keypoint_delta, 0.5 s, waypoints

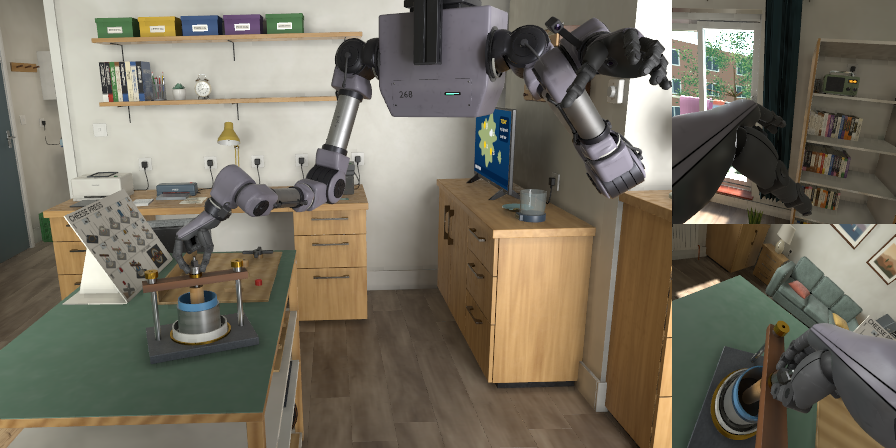R -344 415 1283, 1 100 0, -100 1 2, 19, tips 16 31 123, 22 65 125, 5 66 125, -12 43 55, -28 40 51. L 369 8 812, -52 59 -62, -45 42 78, 96, tips 15 12 123, 26 -105 124, 5 -106 125, -16 -106 122, -40 -102 103. Base. Camera 607, -1 24 97, 100 2 0

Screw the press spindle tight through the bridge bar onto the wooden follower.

R497500500470501481528500524t502527488i499486495m500484493r500500500l500500500 L500501501500499500499500499 B500500500
